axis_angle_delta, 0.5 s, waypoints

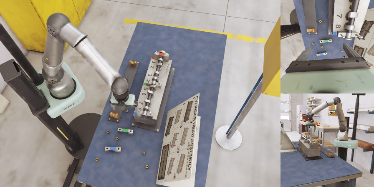R 255 -399 207, 0 0 -100, 72 -69 0, 108. Base. Camera 64 -971 1347, 23 46 -86, 83 -55 -7

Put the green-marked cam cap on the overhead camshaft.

position: -4.3 -2.3 -9.6; rotation: -0.83 0.41 0.38 0.3
base: 0.0 0.0 0.0
